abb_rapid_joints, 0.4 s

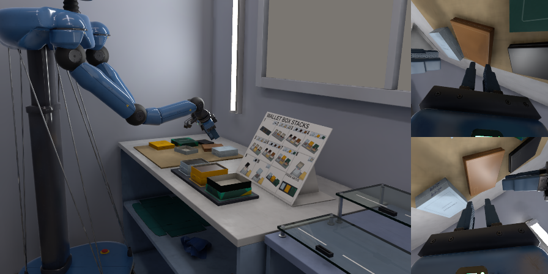R joints -32 41 60 10 -61 20, 673 202 102, 45 47 -76, -28 88 38, 26. L joints 23 25 78 40 -82 -20, 663 311 68, 53 -47 -71, 13 87 -48, 21. Torso joints 637. Base. Camera 547 -1752 513, 4 98 -21, 100 -4 1
T_ROB_R: MoveAbsJ [-32.3,40.5,60.2,10.4,-61.4,20.1], vmax, fine, tool0;
T_ROB_R: g_MoveTo 26.1;
T_ROB_L: MoveAbsJ [23.2,25.0,78.4,40.1,-82.2,-20.0], vmax, fine, tool0;
T_ROB_L: g_MoveTo 20.8;
Set_torso [636.9];
Set_base [0.0,0.0,0.0];

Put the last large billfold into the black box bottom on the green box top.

T_ROB_R: MoveAbsJ [-33.3,42.3,51.1,10.6,-53.6,19.6], vmax, fine, tool0;
T_ROB_L: MoveAbsJ [23.2,25.1,78.4,40.2,-82.3,-20.1], vmax, fine, tool0;
Set_base [-0.1,0.1,0.0];
